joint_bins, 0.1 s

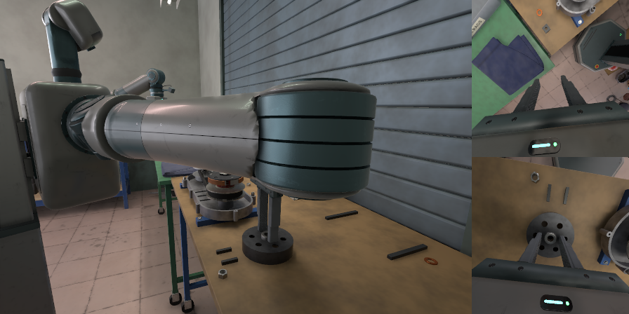R joints 122 87 -126 137 -92 86 74, 371 -422 871, -1 0 -100, 40 92 0, 46. L joints 98 64 -69 116 106 -114 3, 487 380 1065, 0 0 -100, -80 -60 0, 56. Torso joints 627. Base. Camera -73 -775 1188, 67 71 -21, 73 -69 -1

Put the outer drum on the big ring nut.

118 129 138 128 128 129 128 92 128 128 128 128 128 128 128 111 128 128 128 128
